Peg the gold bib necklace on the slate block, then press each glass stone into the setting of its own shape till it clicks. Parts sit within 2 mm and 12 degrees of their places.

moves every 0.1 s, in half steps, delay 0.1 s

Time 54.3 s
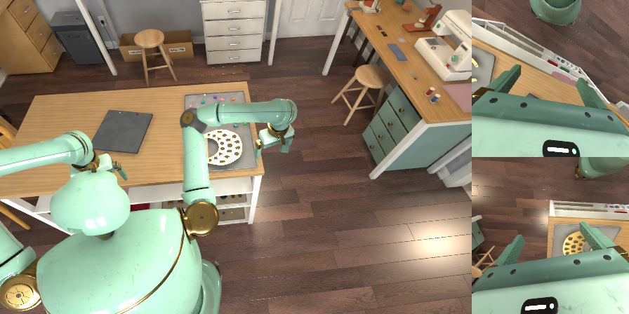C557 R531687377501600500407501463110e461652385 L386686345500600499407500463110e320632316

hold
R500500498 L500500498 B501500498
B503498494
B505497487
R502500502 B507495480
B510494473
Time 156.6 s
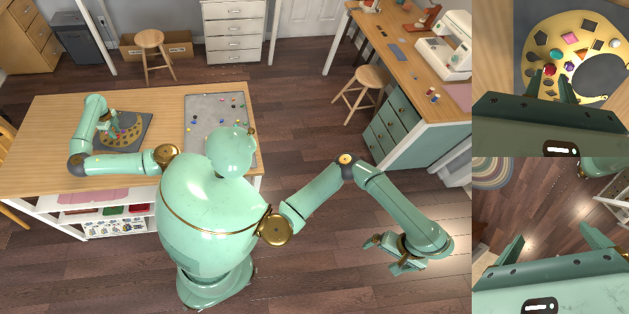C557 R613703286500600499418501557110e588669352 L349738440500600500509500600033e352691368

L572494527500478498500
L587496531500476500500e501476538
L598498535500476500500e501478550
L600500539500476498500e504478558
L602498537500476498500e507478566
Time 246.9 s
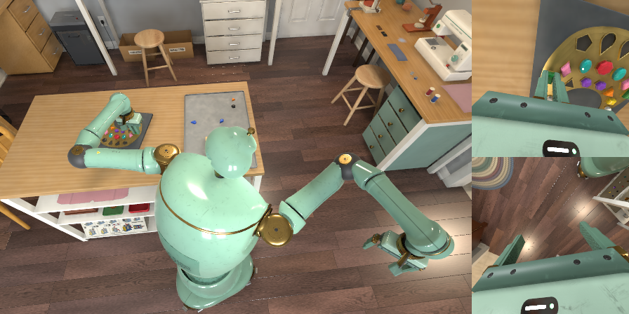C557 R613703286500600499418501557110e588669352 L369743446499600500401499513011e352689375

L498500500500500500514
L498500500500500500505
hold
L500500498
hold
L500494498
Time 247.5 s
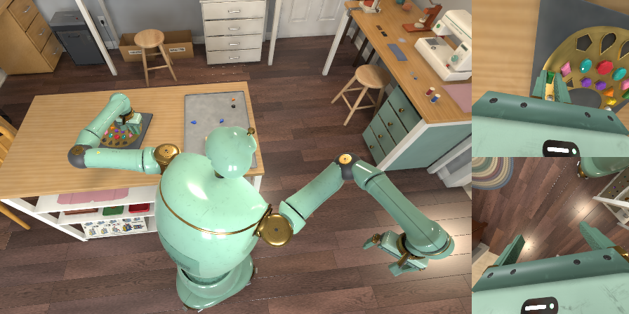C557 R613703286500600499418501557110e588669351 L369743446499600501401499513016e352689375

L500486498
L500480500
L500476500500500500484
L500484502
L501494506498500498500
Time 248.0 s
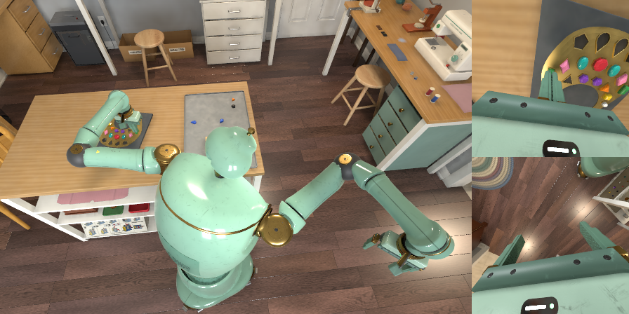C557 R613703286500600499418501557110e588669352 L369739446499600501401499513000e352687375

L499502506
L499506504
L500506500
L500506498
L500506498
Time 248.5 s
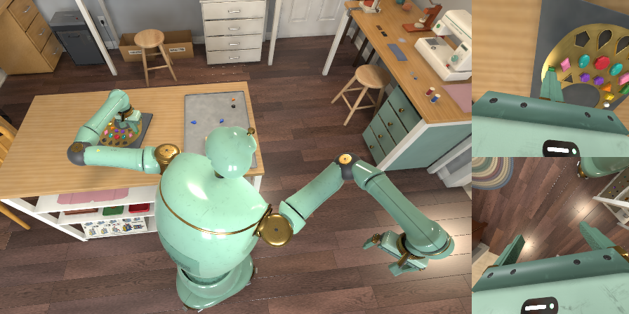C557 R613703286500600499418501557110e588669352 L369740447500600499401500513000e352686377

L500506500
L500504500
L500504500e498510500
hold
hold
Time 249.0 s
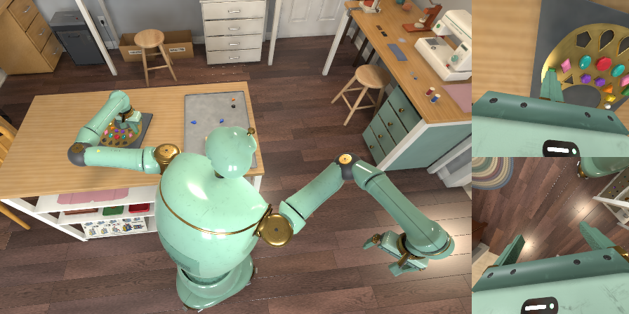C557 R613703286500600499418501557110e588669352 L369741447500600500401500513000e352687376

hold
L500498498
L500492498
L500486500
L498484500
L498482500
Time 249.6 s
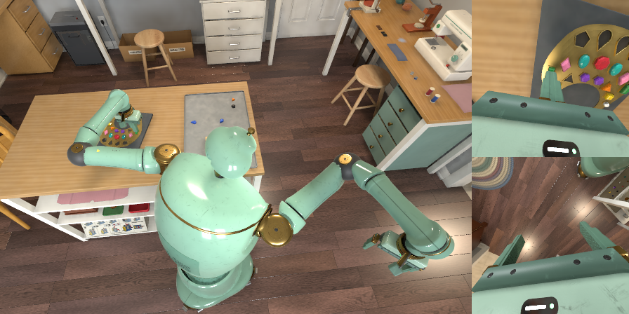C557 R613703286500600499418501557110e588669352 L369739447500600500401500513000e352687376

L500480498
L500486498
hold
hold
hold
B503497500
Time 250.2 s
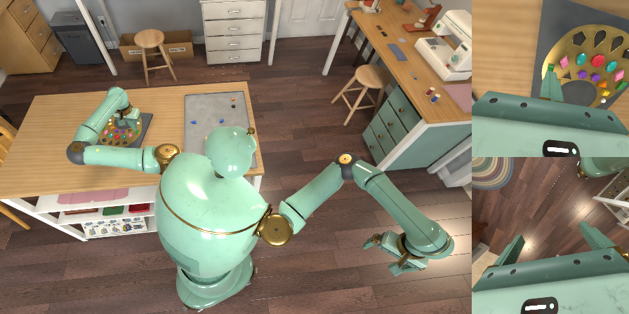C557 R613703286500600499418501557110e588669352 L369736447500600500401500513000e353685376

B508491500
B513484500
B518479500
B522474500
B525470500
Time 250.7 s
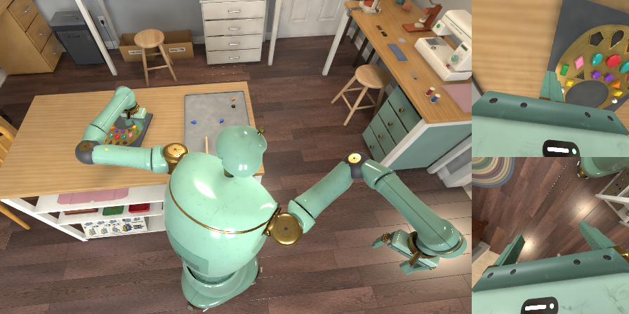C557 R623703287500600499418501557110e596669352 L378736448500600500401500513000e360685377

B527468500
B527468500
B526469500
B524472500
B521476500
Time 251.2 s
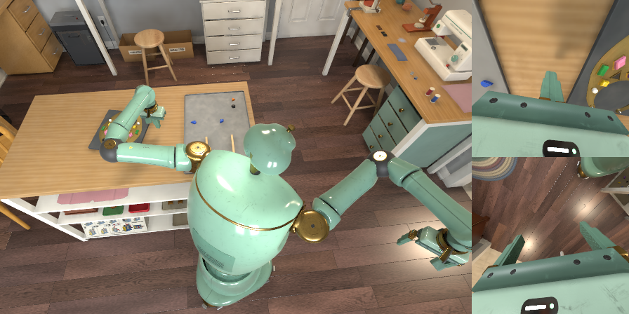C557 R646703289500600499418501557110e620669355 L401736450500600500401500513000e385685380

B516481500
B511487500
B505494500
hold
hold
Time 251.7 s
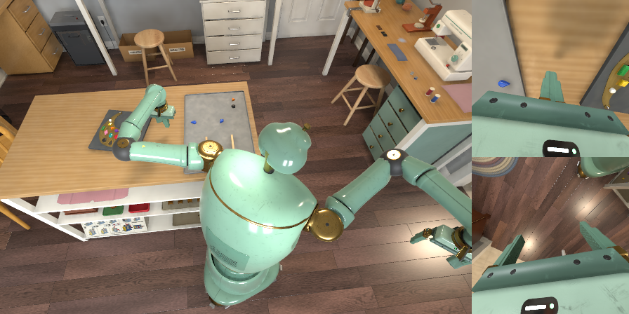C557 R653703290500600499418501557110e628669355 L409736451500600500401500513000e393685380

hold
hold
L515502510500506500529
L531504522500512500500
L551502535500520500500
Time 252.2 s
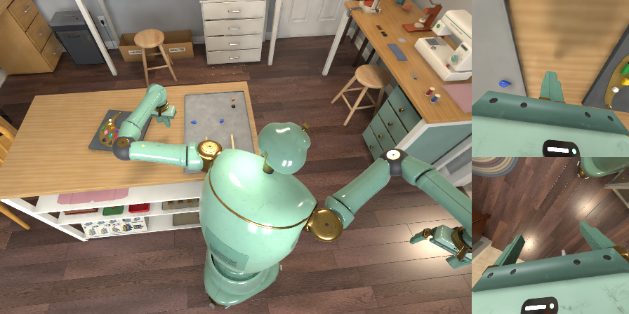C557 R653703290500600499418501557110e628669355 L412737453500600499401500517028e393685384

L564500544500524500500e505508566
L576500552500526500500e509514582
L583498559502526500500e516514589
L587498563502528500500e525516598
L589498563502528500500e531522597
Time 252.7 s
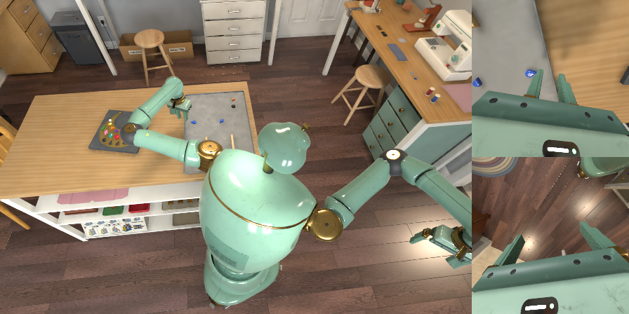C557 R653703290500600499418501557110e628669355 L429737466500600499407500537029e395687400

L589498563500528500500e540528600
L587498561500526500500
L589498563502526500500
L589498561502526500500
L589496563502528500500
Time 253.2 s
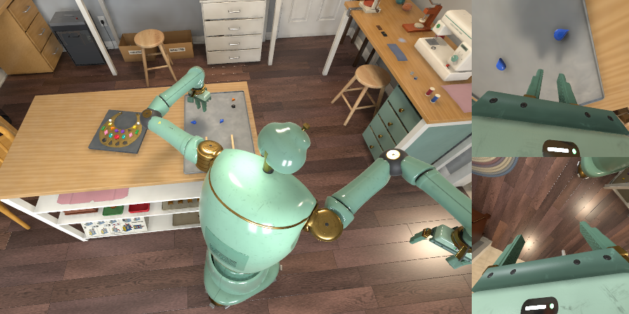C557 R653703290500600499418501557110e628669355 L455737484500600499421500561029e409696430

L587496563502528500500
L587498563502528500500
L587498563502526500500
L585498563504526499500
L581502560504526499500
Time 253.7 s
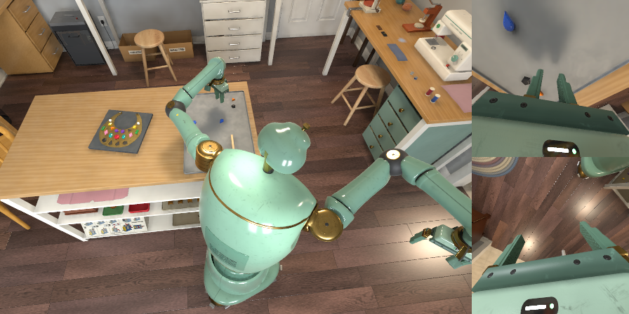C557 R653703290500600499418501557110e628669356 L476737499500600498436501577029e428702446

L569514549504528499500
L556524539504526501500
L536526527504522501500
L521520519502516500500
L507510509
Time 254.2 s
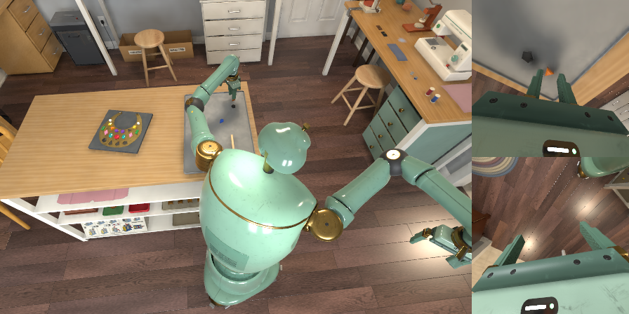C557 R653703290500600499418501557110e628669355 L492743510500600499455500589029e448706455

L500502502502502500500
hold
hold
hold
hold
L498504498
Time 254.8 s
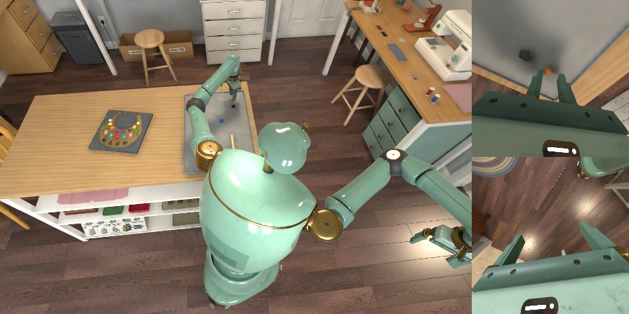C557 R653703290500600499418501557110e628669355 L492744511500600500457500590029e449707455

L497512496
L499516496500502500500
L500516498
L500512498
L500508498
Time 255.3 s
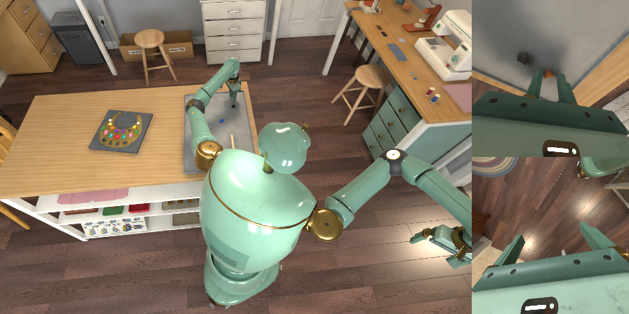C557 R653703290500600499418501557110e628669355 L492747510500600500458500591029e448709455

hold
hold
L500498500500500500480
hold
hold
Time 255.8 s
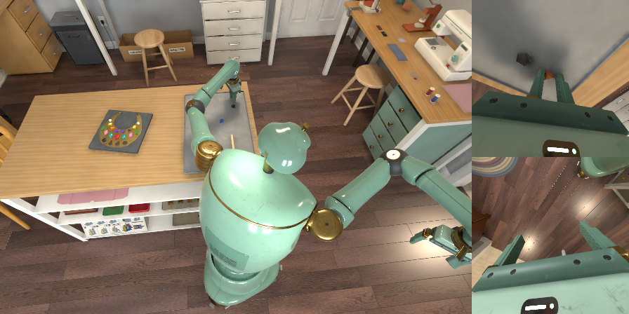C557 R653703290500600499418501557110e628669355 L492748510500600500458500591018e448709455

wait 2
L498492498
L498486498
L500476498
L497470496
L483466490500498498500
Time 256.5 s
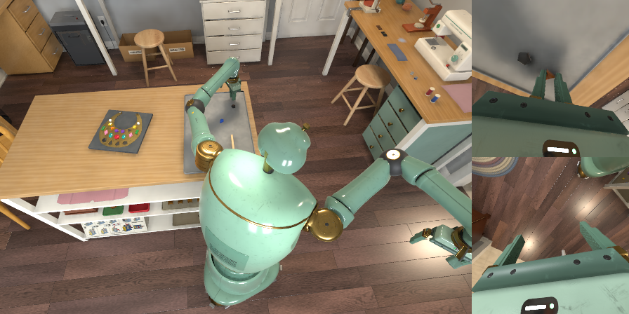C557 R653703290500600499418501557110e628669355 L492745510500600500458500591017e448708455

L463466483500496500500
L442468475500492500500
L427474467498492500500
L412486461498492500500
L404496458498490500500
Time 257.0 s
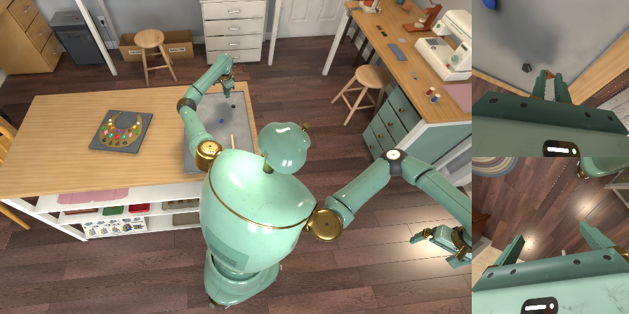C557 R653703290500600499418501557110e628669355 L479736504500600501453499588017e433703449

L399500455498490500500
L399500455498490500500
L399502455498492500500
L399502455498492498500
L399500455500490498500
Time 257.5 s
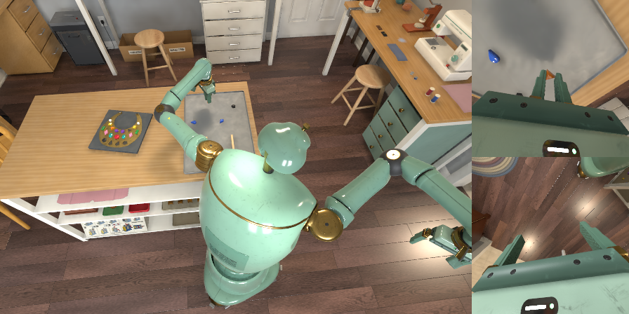C557 R653703290500600499418501557110e628669355 L456736494500600500446500584017e415699436

L399498457500490500500
L399500457500490500500
L401502457498492500500e460472425
L399500457498492500500
L401500457500490500500
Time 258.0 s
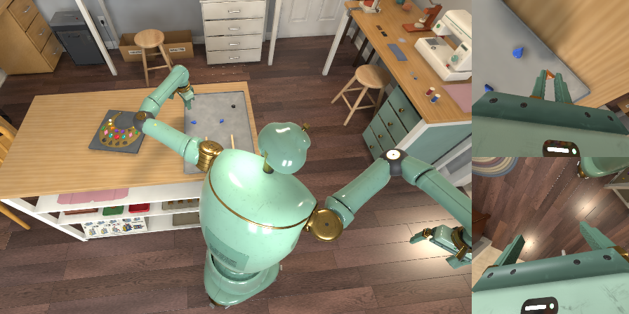C557 R653703290500600499418501557110e628669355 L429737483501600500439500580017e400689416

L399500457500490502500
L399500457500490502500
L399500457500490500500e484498444
L399500457500492500500e487504449
L401500457498492500500e490504457
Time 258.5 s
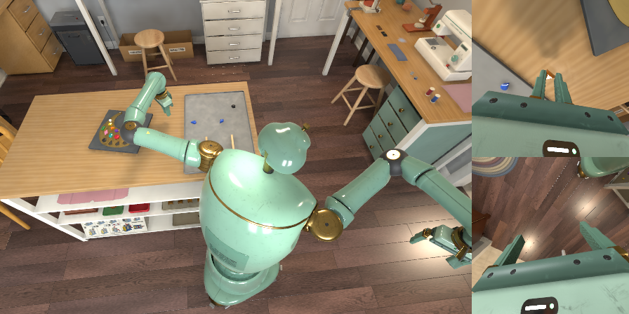C557 R653703290500600499418501557110e628669355 L403737471501600501433500574017e395685399

L401500457498490502500e493504463
L401500457500490502500
L400500459500490502500
L402500459500490502500
L408502460500492502500
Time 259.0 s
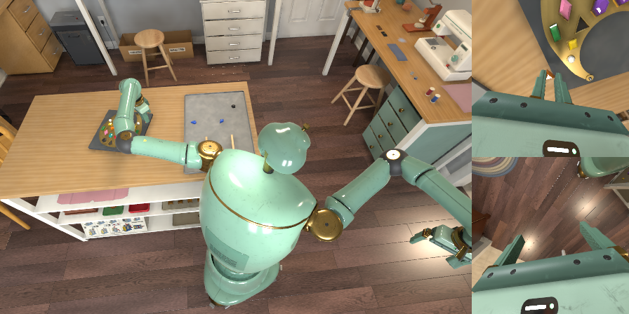C557 R653703290500600499418501557110e628669355 L377737460501600500427500568017e393686389

L421506466500492502500e497516494
L438510474500490500500
L457512484500492500500
L474508489500494502500
L487504496
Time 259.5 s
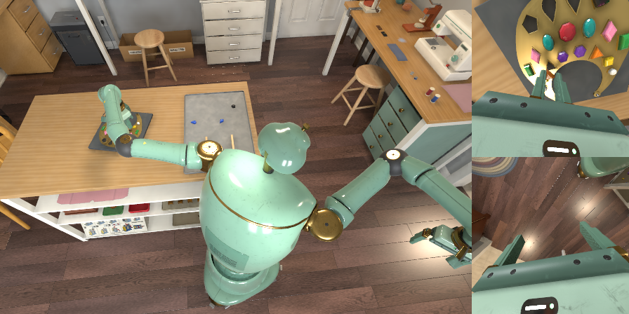C557 R653703290500600499418501557110e628669355 L358739451501600500421500562017e392689387

hold
L500500500
hold
hold
L502500498498500500500
L504500497
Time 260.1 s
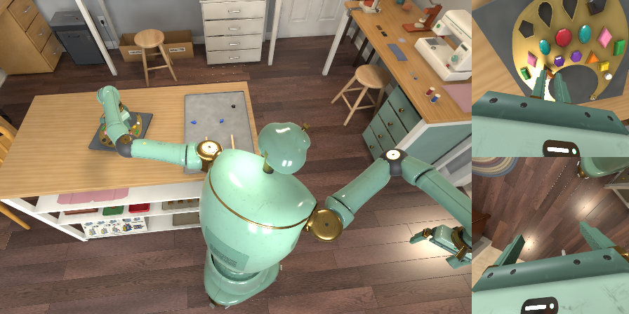C557 R653703290500600499418501557110e628669355 L357739451500600500421500561017e392690387

L505500495498500500500
L505500495498500500500
L502504498
L500510500
L500512500
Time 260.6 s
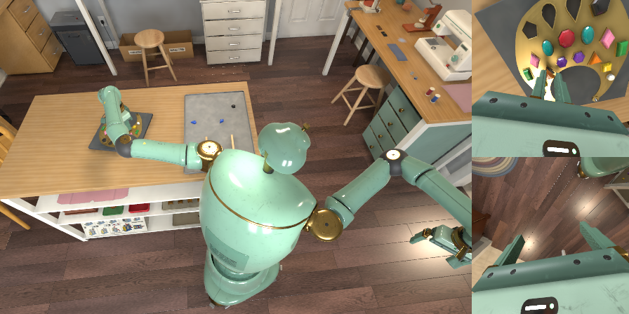C557 R653703290500600499418501557110e628669355 L358740450500600499421501561017e392689387

L500508498
L500506498
L500508498
L500510500
L500510500
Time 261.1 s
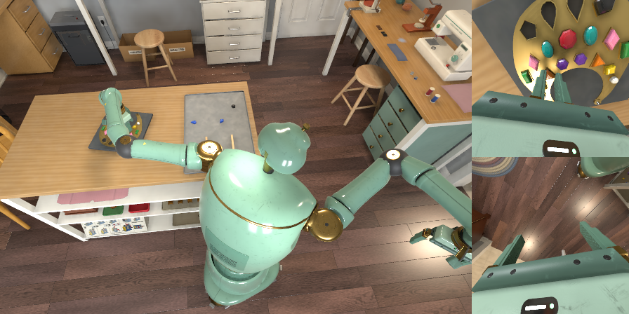C557 R653703290500600499418501557110e628669355 L358742450500600499421501561017e392690387

hold
hold
hold
L498500500500500500500
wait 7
L500500500500500500514
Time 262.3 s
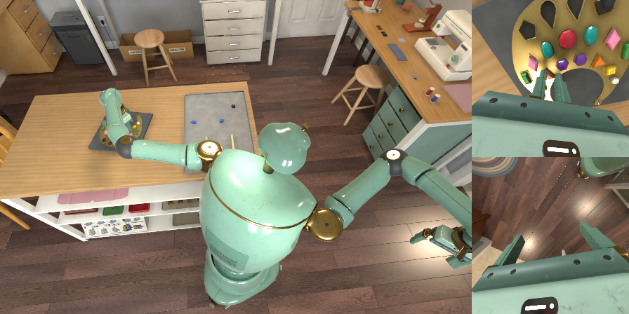C557 R653703290500600499418501557110e628669355 L358743450500600499421500561017e392690387

L500500500500500500505
hold
hold
L500498498
L500492498
L502486500
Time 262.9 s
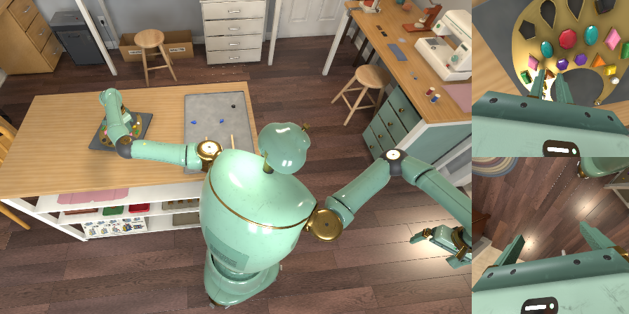C557 R653703290500600499418501557110e628669355 L358743450500600499421500561022e392690387

L502480500498500500500
L504478499498500500510
L519482506
L540486513
L563490520
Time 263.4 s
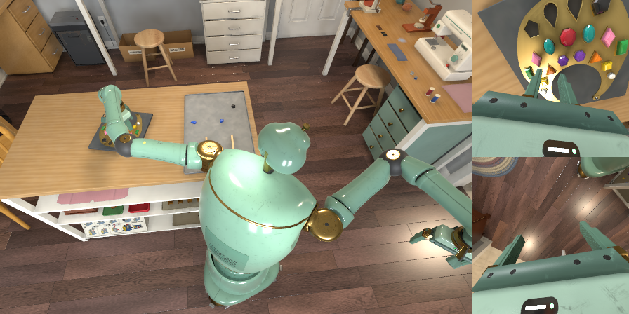C557 R653703290500600499418501557110e628669356 L360738451500600498421501561032e392687387

L580494526
L595496530e503490504
L603498533
L607498534
L609500534
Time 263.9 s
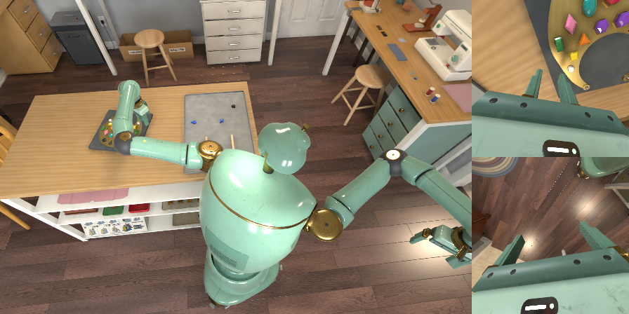C557 R653703290500600499418501557110e628669356 L384737459499600498421500561032e393683388

L609500534501500496500e505494536
L607498534e506500542
L608498536e511498553
L608498536e514500559
L610498536e517508564
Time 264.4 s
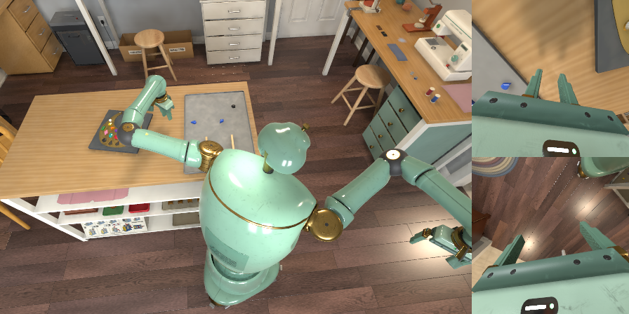C557 R653703290500600499418501557110e628669356 L409737468500600499421500561032e395681397

L607498534e519514568
L607500534e524522573
L607498534
L607498534
L607498534
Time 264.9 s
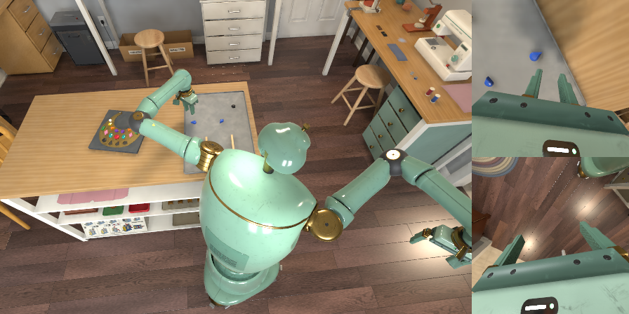C557 R653703290500600499418501557110e628669356 L441737478500600499421500561032e403688420

L606498534
L606498536
L606498536e580566582
L606498534
L604498534
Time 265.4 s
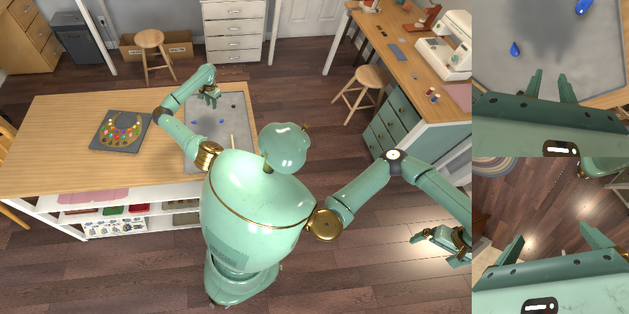C557 R653703290500600499418501557110e628669356 L466737487500600498421501561032e417702438

L599504531
L582516527e568510537
L563526522
L542526514
L525522509502500498500
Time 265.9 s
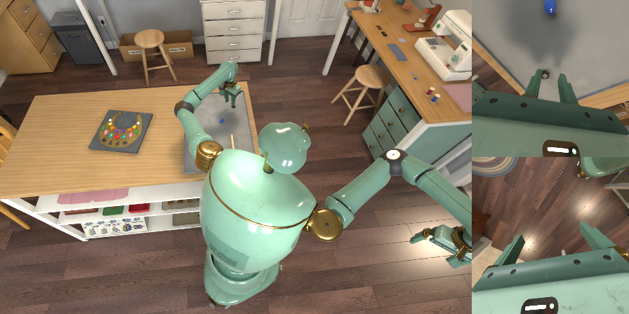C557 R653703290500600499418501557110e628669355 L490740495500600499421500561032e437708451

L510512503
L502502500
hold
hold
hold
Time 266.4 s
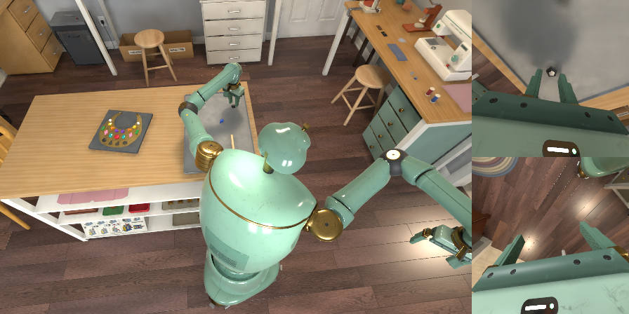C557 R653703290500600499418501557110e628669355 L493743496500600499421501561032e440710452

L498502500
L498506500
L496512501502498502500
L498516500
L498516500
L500512498
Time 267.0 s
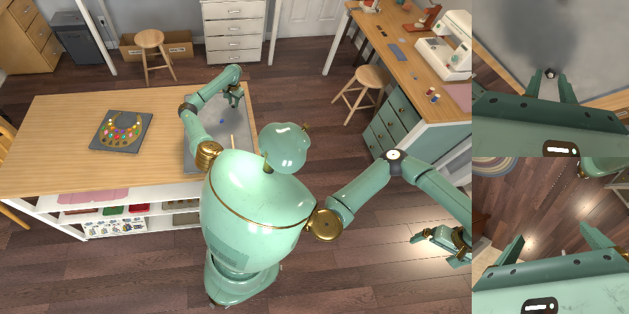C557 R653703290500600499418501557110e628669355 L493746496500600500420499561032e439711452

L500508498
hold
hold
hold
L498498500500500498480
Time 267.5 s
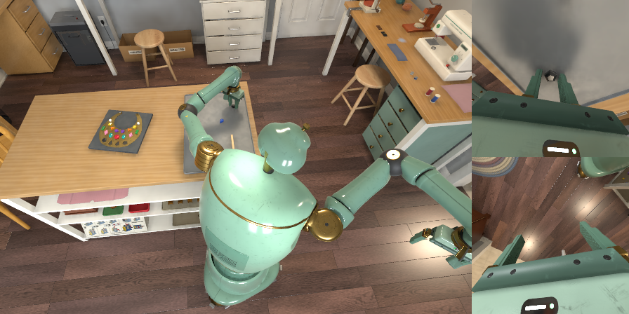C557 R653703290500600499418501557110e628669355 L493748496500600500420499561032e439712451

hold
L500500500500500500500
hold
L500496498
L498490498
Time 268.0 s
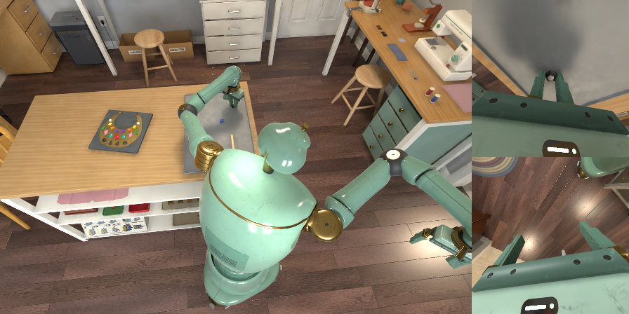C557 R653703290500600499418501557110e628669355 L493748496500600500420500561021e439712451

L498480498
L500472498
L491466495
L474464487500498500500
L452466476
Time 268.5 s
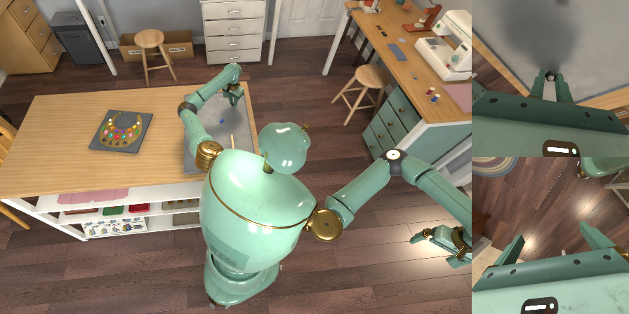C557 R653703290500600499418501557110e628669355 L492742495500600500420500560021e437708451

L433470467498498500500
L420480460498496500500
L409492454498496500500
L401500451498496500500
L398502449498496500500
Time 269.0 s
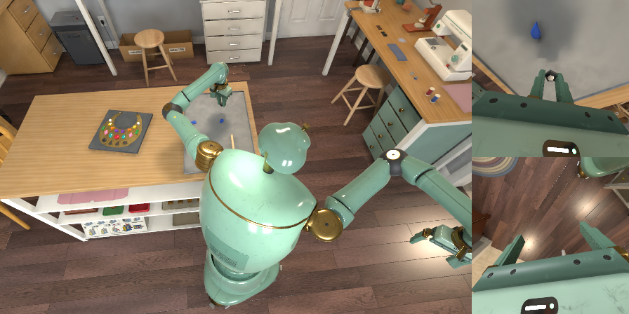C557 R653703290500600499418501557110e628669355 L475736487500600501419500558021e422702442

L399500451
L401500451498496500500
L399500451
L399500451500496500500
L399500451500496500500
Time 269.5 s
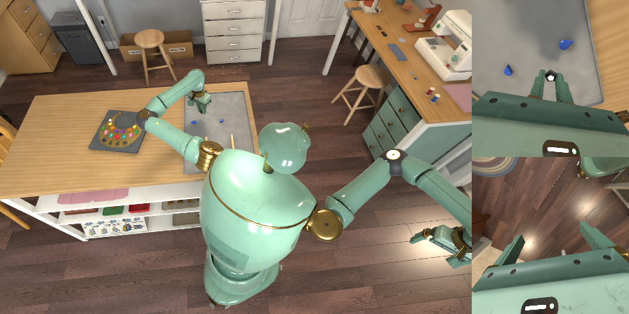C557 R653703290500600499418501557110e628669355 L449736474500600500417500555021e402689419

L401500451500496500500e469474405
L401500453500496500500e476486410
L401500453498496500500e483490418
L401500453498496502500e487496421
L399498453500496502500e490502425
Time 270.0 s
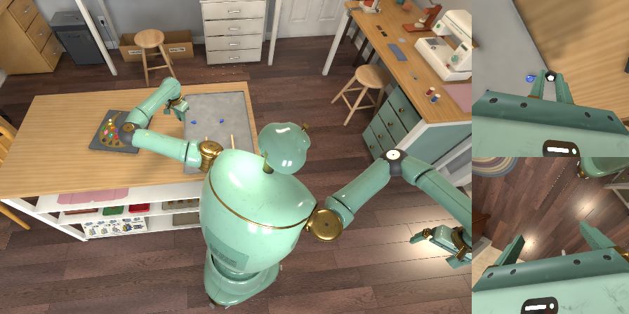C557 R653703290500600499418501557110e628669355 L420736460501600500415501552021e394682390

L399498451500496502500e495506430
L401500451498496502500e498508438
L401502453498496500500e499512446
L399500455500496500500e500514452
L399500453500496502500e500516458
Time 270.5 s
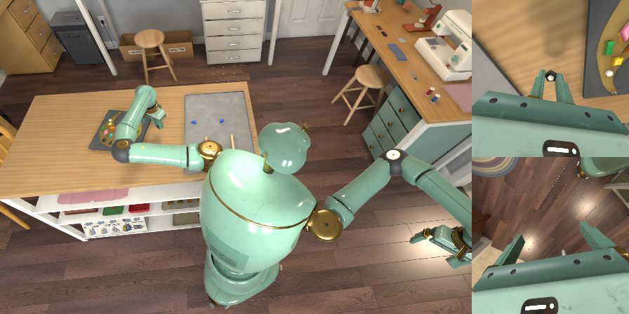C557 R653703290500600499418501557110e628669355 L393736448501600500413501549021e393685374

L401500453500496502500e501516466
L401500455500496502500e502516473
L403498455500496502500e502516482
L412502459500496502500e500516488
L427508467500496502500e497518496
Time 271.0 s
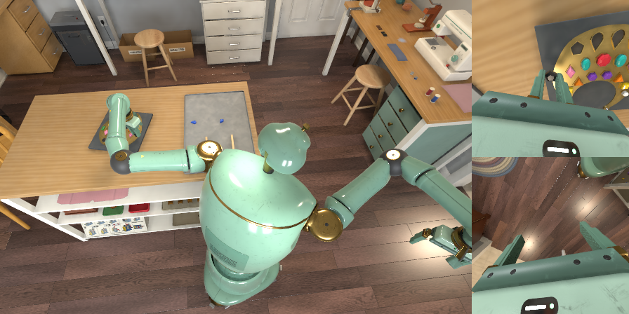C557 R653703290500600499418501557110e628669355 L370736436501600500412501547021e393688368

L446510475498496502500e498516500
L466510486
L481506492500498502500
hold
L498500498
